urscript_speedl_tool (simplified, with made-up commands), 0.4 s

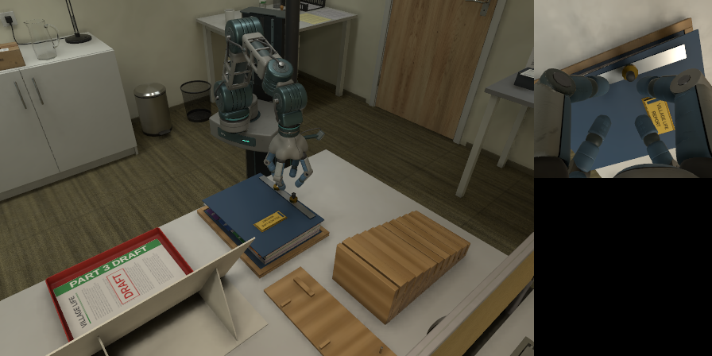R 57 694 940, 0 100 0, -47 0 -88, 50, tips 0 -35 158, 34 0 157, 0 35 158, -35 0 157. Base. Camera 1597, 0 59 81, 100 1 0

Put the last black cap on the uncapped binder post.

speedl(in_tool([-0.090, 0.021, -0.100, 0.00, 0.00, 0.00]), a=5)
rq_move(175)
set_thumb([0.000, 0.000, 0.000])
set_index([0.000, 0.000, 0.000])
set_middle([0.000, 0.000, 0.000])
set_ring([0.000, 0.000, 0.000])
set_base([0.000, 0.000, 0.000])
